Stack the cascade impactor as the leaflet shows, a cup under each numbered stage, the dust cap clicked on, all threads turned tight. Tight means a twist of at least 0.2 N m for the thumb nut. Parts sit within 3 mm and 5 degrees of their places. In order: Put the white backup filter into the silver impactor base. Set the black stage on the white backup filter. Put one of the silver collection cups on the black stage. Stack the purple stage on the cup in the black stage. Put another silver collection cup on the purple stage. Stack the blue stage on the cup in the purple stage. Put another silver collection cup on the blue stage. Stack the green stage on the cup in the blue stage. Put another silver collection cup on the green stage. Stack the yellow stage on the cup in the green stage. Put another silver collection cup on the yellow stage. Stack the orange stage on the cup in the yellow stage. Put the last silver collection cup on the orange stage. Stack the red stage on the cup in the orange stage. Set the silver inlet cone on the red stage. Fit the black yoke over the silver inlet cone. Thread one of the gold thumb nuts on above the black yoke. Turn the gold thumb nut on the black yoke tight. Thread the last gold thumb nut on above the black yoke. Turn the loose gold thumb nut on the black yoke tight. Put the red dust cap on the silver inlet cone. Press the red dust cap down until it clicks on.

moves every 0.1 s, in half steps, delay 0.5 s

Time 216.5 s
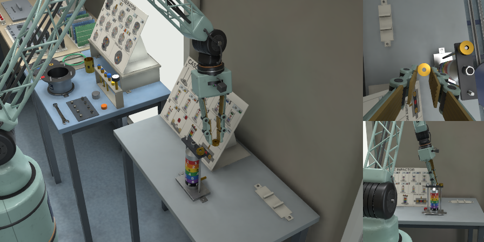C538 R528743554509597476406501467026e441581545

R481480514501462502500
R481482519501462502500
R476482516501462502500
R473484506500460500500
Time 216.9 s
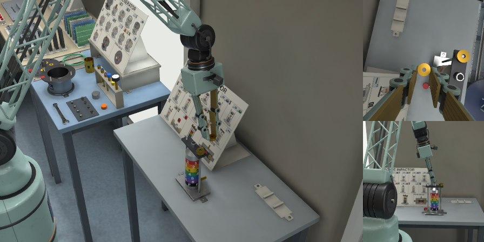C538 R523738554516597479419500441026e433575542

R468488498500460500500
R465490490503460501500
R464492486501462502500
R461494483501462502500
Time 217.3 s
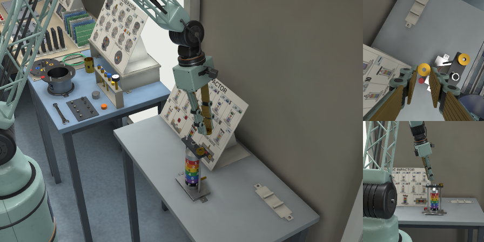C538 R519734557521597484440500420026e425570540

R461496483501462502500
R462498480501462502500
R464502480501466502500
R470510484499476503500
